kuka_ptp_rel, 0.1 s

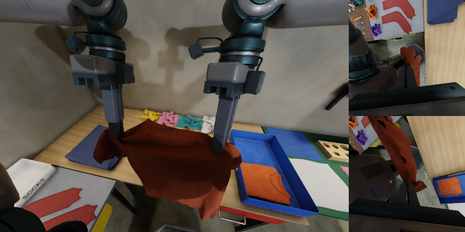R joints 127 26 -91 120 -32 86 36, 310 -60 452, -37 0 -93, 76 -57 -31, 4. L joints 137 44 -105 127 -31 91 -13, 308 190 453, -37 0 -93, 93 0 -37, 3. Torso joints 741. Base. Camera 138 15 675, 75 12 -65, 16 -99 0

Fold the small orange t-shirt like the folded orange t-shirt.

R: PTP_REL {A1 -0.94, A2 -0.06, A3 -0.90, A4 1.40, A5 -1.16, A6 -1.70, A7 0.95}
R: GRIP(2.8)
L: PTP_REL {A1 -1.29, A2 0.38, A3 -0.73, A4 1.28, A5 -1.06, A6 -1.39, A7 -0.41}
L: GRIP(0.0)
SET_torso({t1 0.8})
